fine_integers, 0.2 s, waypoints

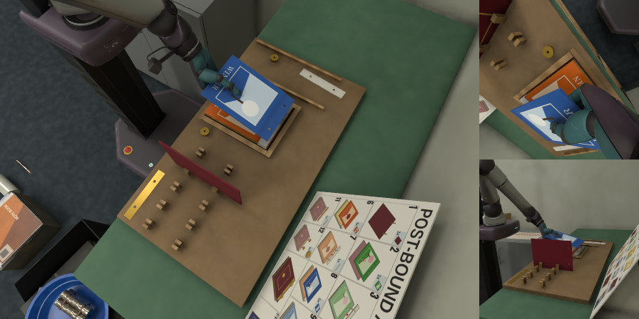R 500 24 113, 97 14 -21, -19 -11 -98, 1, tips 16 38 124, 20 54 125, 4 54 125, -12 52 121, -27 52 109. Base. Camera 741 -293 702, -21 27 -94, 84 53 -4
49983,2376,11332,-14948,11942,-10558,72,1597,3824,12381,2048,5429,12522,436,5363,12515,-1204,5230,12127,-2706,5168,10882,0,0,0

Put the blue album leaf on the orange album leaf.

49895,2678,10854,-14798,12013,-10414,0,1732,4829,12054,2017,4784,12284,444,5163,12441,-1250,5187,12081,-2738,5208,10914,0,11,2
